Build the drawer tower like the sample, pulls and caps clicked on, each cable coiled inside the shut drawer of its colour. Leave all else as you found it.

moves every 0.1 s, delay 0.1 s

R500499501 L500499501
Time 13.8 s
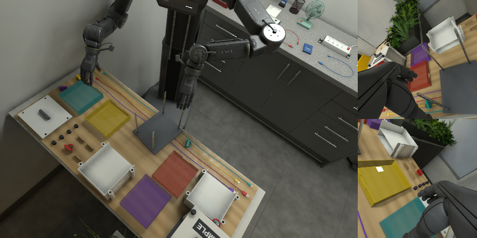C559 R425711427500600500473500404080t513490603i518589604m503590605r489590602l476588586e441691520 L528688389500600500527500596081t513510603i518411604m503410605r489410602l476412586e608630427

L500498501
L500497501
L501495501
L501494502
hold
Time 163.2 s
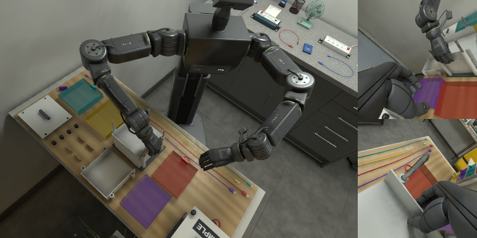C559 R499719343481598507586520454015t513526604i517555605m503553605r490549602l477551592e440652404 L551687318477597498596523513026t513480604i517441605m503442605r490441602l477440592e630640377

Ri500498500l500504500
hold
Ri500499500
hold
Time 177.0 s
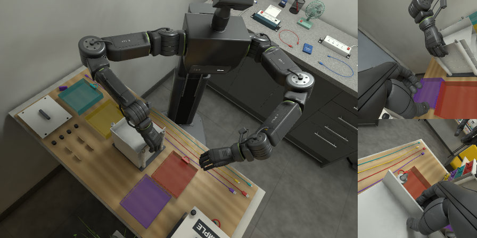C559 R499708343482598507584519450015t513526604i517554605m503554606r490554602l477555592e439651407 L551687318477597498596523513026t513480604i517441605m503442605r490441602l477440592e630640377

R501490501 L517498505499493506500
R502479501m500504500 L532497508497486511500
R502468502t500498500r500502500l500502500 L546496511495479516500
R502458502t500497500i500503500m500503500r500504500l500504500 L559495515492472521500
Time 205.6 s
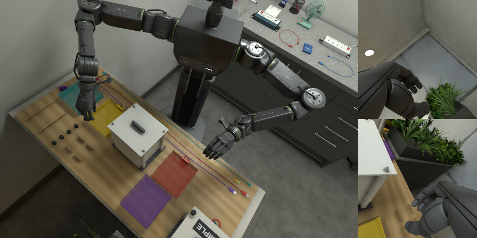C559 R433703369501600497490498401027t513520605i520559605m505560605r491534555l482533550e425650467 L550682324436550443538586534026t513480604i517441605m503442605r490441602l477439592e657662378

R450552516501489501500e499516497
R452549515501489502500
R459542513501491502500
R468533510501492502500
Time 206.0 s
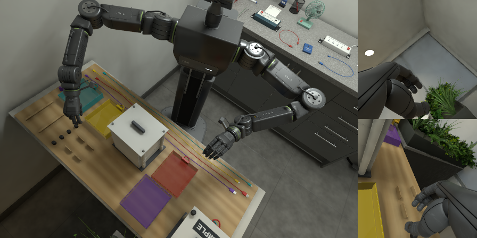C559 R415722374501600499504499400028t512519605i520559605m505560605r491534555l482533550e425656467 L550682324436550443538586534026t513480604i517441605m503442605r490441602l477439592e657663378

R479522507500495501500
R489512504500497501500
R496504502
hold
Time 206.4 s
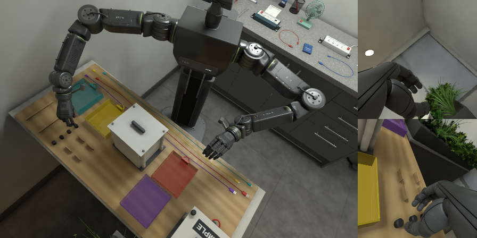C559 R405732377500600500511500401028t512519605i520559605m505560605r491534555l482533550e425659464 L550682324436550442538586534026t513480604i517441605m503442605r490441602l477439592e657663378

R501499501
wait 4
R502499501
hold
hold
hold
R501502500
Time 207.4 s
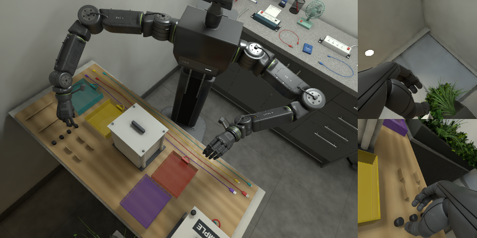C559 R405732377500600500511500401028t512519605i520559605m505560605r491534555l482533550e425659464 L550682324436550442538586534026t513480604i517441605m503442605r490441602l477439592e657663378

R500507501
R500515501
R499521501
R499524500
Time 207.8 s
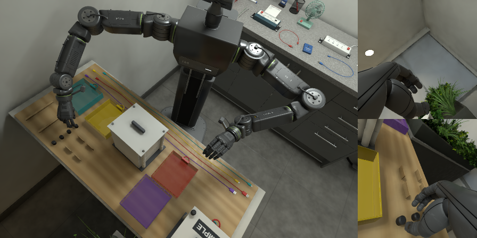C559 R405737377500600500511500401028t512519605i520559605m505560605r491534555l482533550e425661462 L550682324436550442538586534026t513480604i517441605m503442605r490441602l477439592e657663378

R499525500500500500500
R500520501
R501514501
R501507501
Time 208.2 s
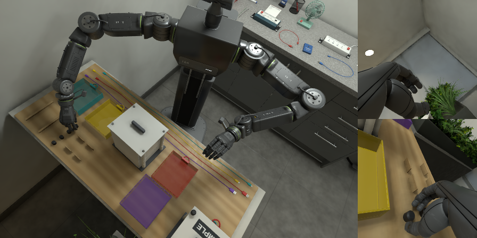C559 R405744377500600500511500401028t512519605i520559605m505560605r491534555l482533550e425663459 L550682324436550443538586534026t513480604i517441605m503442605r490441602l477439592e657663378

R501503501
R501501501
hold
hold
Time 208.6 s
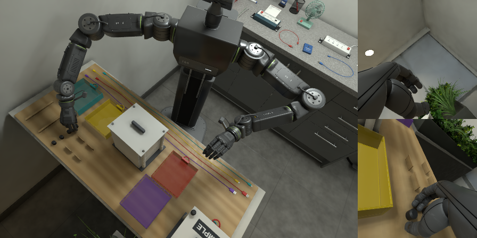C559 R405746377500600500511500401028t512519605i520559605m505560605r491534555l482533550e425664458 L550682324436550442538586534026t513480604i517441605m503442605r490441602l477439592e657663378

hold
Rt500507500i500497501m500495500
hold
Ri500496500m500494499
Rt500506500i500494500m500494500
Rt500506500i500494500m500495500
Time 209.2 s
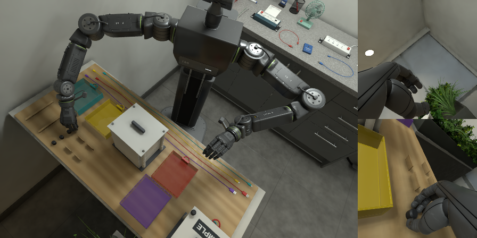C559 R405746377500600500511500401018t513525605i520557606m505555605r491534555l482533550e425664458 L550682324436550442538586534026t513480604i517441605m503442605r490441602l477439592e657663378

Rt500506500i500494500m500495500
Rt500501499i500499499
Rt501507498i499496499m500498499
Rt501512496i499494498m500497498r500500498l500500499
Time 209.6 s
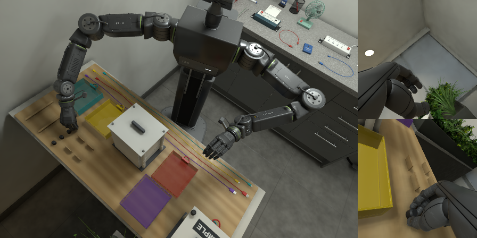C559 R405746377500600500511500401012t512527606i520553606m505550606r491534555l482533550e425664458 L550682324436550442538586534026t513480604i517441605m503442605r490441602l477439592e657663378

Rt502516495i499493498m500495497l500500498
Rt502514495i499492497r500500497
Rl501500498
Rt502512496i498491497r500500498l501500498
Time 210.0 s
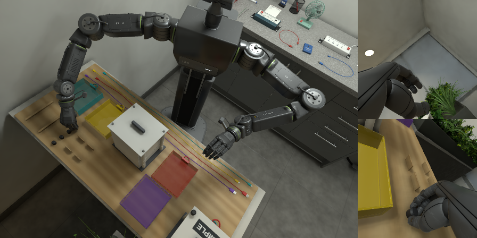C559 R404746377500600500511500401009t512530604i521553606m505550605r491534553l482533548e425664458 L550682324436550442538586534026t513480604i517441605m503442605r490441602l477439592e657663378

Rr500500498
hold
Rr500500498l500500498
R501497501
